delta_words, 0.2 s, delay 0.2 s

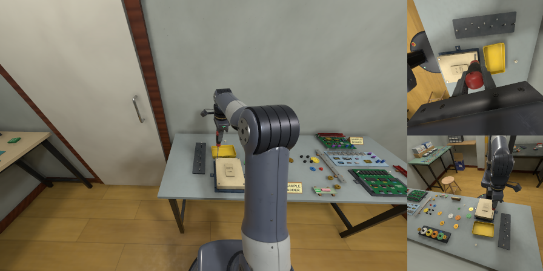R 84 470 552, 0 100 1, -15 -1 99, 31. Base. Camera 1504, 0 64 77, 100 0 0

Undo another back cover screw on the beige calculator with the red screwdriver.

R right 1 away 1 cw 54 tipleft 1 close 9 B500500500
